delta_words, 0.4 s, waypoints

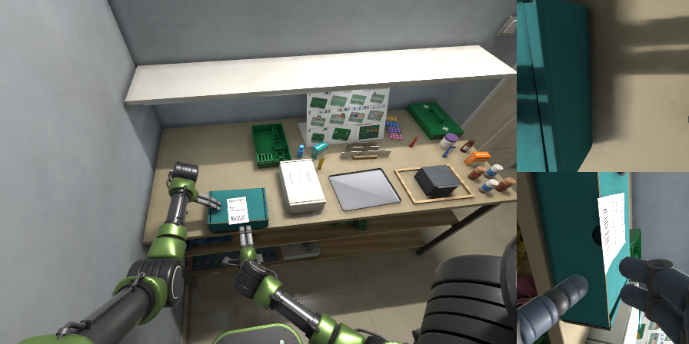R -45 829 360, -12 31 94, -4 -95 30, 23, tips 0 -20 145, 12 21 146, -12 20 146. L -230 861 477, 33 94 0, -94 33 2, 126, tips 0 75 145, 12 -78 144, -12 -79 145. Base. Head -8 52. Camera 1714, 0 79 61, 100 0 0

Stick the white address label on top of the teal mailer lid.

R left 21 down 12 away 22 tipaway 2 tipleft 1 close 19t500514496i500488497m500488497 L right 2 down 5 near 1 tipleft 2 close 5t500500500i500510504m500509504 B500500500
